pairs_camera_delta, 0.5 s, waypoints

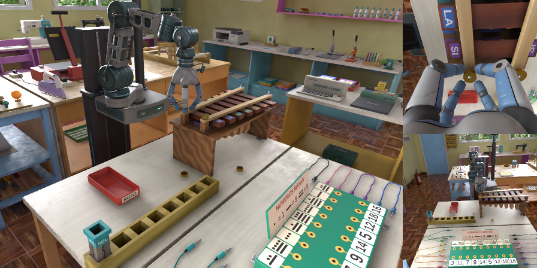R -66 -110 1105, -5 90 43, 6 44 -90, 35, tips 0 -27 157, 27 0 157, 0 27 157, -27 0 158. Base. Camera 642, 5 -90 -44

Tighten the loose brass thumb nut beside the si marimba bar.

position x=+1 y=+0 z=+0 rotation rx=+2.9 ry=-54.7 rz=-26.5 grip=+1 thumb thumb_x=+0 thumb_y=+0 thumb_z=+0 index index_x=+0 index_y=+0 index_z=+0 middle middle_x=+0 middle_y=+0 middle_z=+0 ring ring_x=+0 ring_y=+0 ring_z=-1 | base forward=+0 left=+0 turn_left=+0.0
